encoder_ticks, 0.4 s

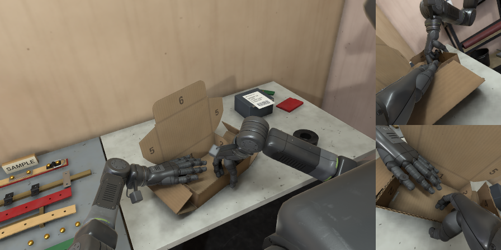R joints 35 13 -43 98 17 -89 44, 476 -35 24, -16 9 -98, 99 6 -15, 54, tips 15 14 125, 24 80 126, 7 84 125, -10 40 66, -21 39 60. L joints 51 26 -54 53 115 -70 -82, 513 98 4, -10 -40 -91, -9 91 -40, 28, tips 55 -104 74, 26 -141 101, 4 -153 102, -18 -145 97, -41 -128 78. Torso joints 311. Base. Camera -41 252 658, 77 -27 -58, -40 -91 -10
2447,2191,1555,3158,2244,1039,2553,54,15,14,125,24,80,126,7,84,125,-10,40,66,-21,39,60,2629,2346,1430,2654,3360,1252,1110,28,55,-104,74,26,-141,101,4,-153,102,-18,-145,97,-41,-128,78,311,0,0,2048

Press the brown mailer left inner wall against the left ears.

2440,2189,1556,3143,2259,1038,2550,52,15,14,125,24,81,126,6,82,128,-10,40,65,-21,38,60,2643,2324,1426,2606,3361,1223,1090,28,55,-104,75,26,-141,99,5,-154,102,-18,-145,97,-41,-130,73,310,0,0,2048
